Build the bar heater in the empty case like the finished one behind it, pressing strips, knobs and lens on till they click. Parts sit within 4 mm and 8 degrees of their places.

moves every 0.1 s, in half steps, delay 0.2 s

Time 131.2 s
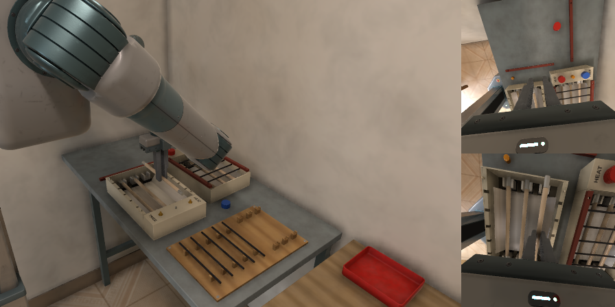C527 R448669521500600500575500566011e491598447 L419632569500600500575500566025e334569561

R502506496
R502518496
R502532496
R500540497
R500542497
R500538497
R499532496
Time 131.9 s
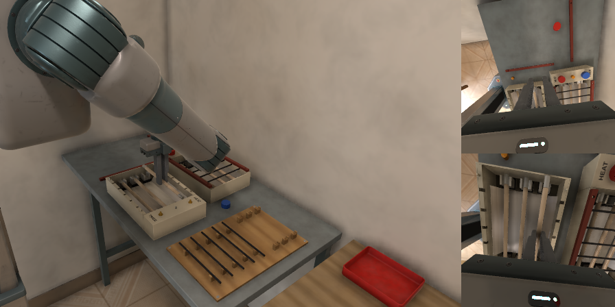C527 R449674521500600500575500566011e490600446 L419632569500600500575500566025e334569561

R497526497
R500516497
hold
hold
hold
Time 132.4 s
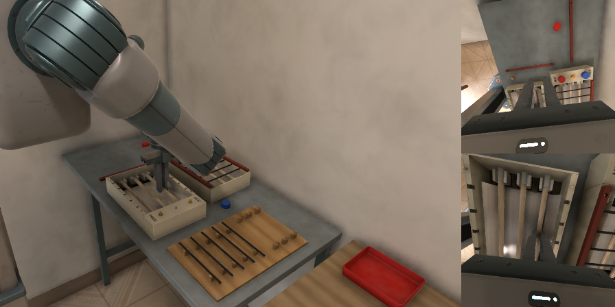C527 R449680520500600500575500566011e488602445 L419632569500600500575500566025e334569561

R500498497500500500510
hold
hold
R499498498
R499488498
R499472498
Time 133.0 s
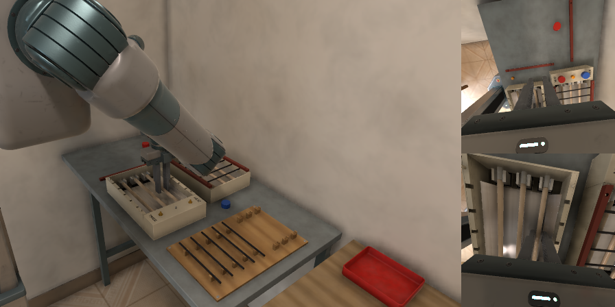C527 R449681520500600500575500566021e488602445 L419632569500600500575500566025e334569561

R500444497
R502418496e526472512
R512402483500500500503e541468505 L504498489
R532400460e562472487 L511502473
R554410434500500500506 L526506447
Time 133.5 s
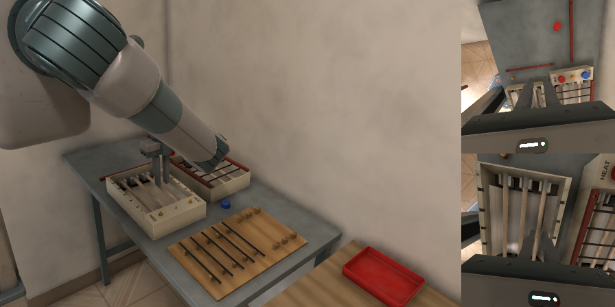C527 R449667520500600500575500566024e492598446 L419632569501600500575500566025e334569561

R573426416 L540508420
R583440403498500501506 L553510398
R587448399 L559514383
R589452397497500500505e598472421 L562516378e582556492
R589454397e603456420 L561516376e588540500
